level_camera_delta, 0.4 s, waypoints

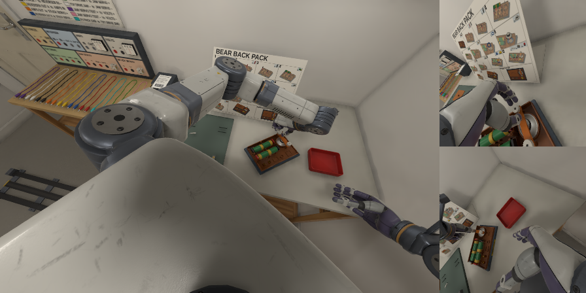R 381 483 101, -74 41 53, 66 60 45, 96, tips 15 -12 123, 21 106 124, 4 106 125, -13 107 122, -28 104 102. L 284 557 398, 0 100 0, 44 0 -90, 24, tips 15 -27 125, 24 -66 125, 7 -66 125, -10 -40 66, -22 -39 60. Base. Head 47 60. Camera 629, 0 87 49, 100 0 0

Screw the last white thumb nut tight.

R500501500500499500500t500500500i500500500r500500500l500500500 L499501499500500500501t500500500i500500500m500500500r500500500l500500500 B500500500
